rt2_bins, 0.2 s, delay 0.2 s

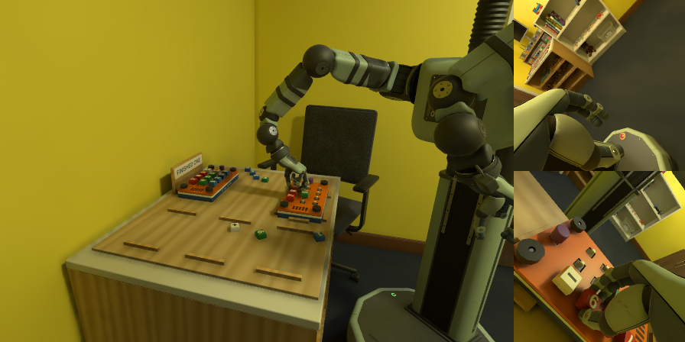R 399 -298 53, 1 -1 -100, -68 73 -1, 18, tips 13 24 104, 20 54 104, 4 54 104, -8 36 46. L 356 239 151, 1 0 -100, 86 -50 1, 35, tips 12 -15 104, 20 -63 105, 6 -63 105, -9 -34 56. Base. Camera 948 436 433, -45 -83 -33, -88 48 0

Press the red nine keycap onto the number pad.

0 128 128 135 128 128 128 246 128 128 128 128 128 128 128 128 128 128 128 128 128 128 128 128 128 128 144 128 128 128 128 128 128 128 128 128 128 128 128 128 128 128
